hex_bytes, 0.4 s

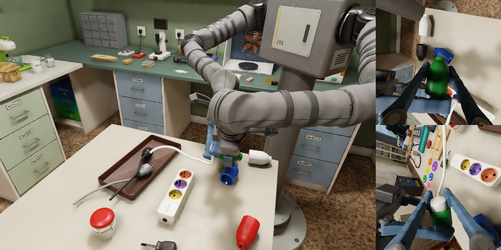R 73 423 535, -21 52 -83, -35 75 56, 26. L 128 441 552, 14 85 50, -20 52 -83, 41. Camera 1345, 0 53 85, 100 -1 0

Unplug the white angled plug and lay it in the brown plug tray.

8D57F7805800800800FFF83E80281F800800800BD5
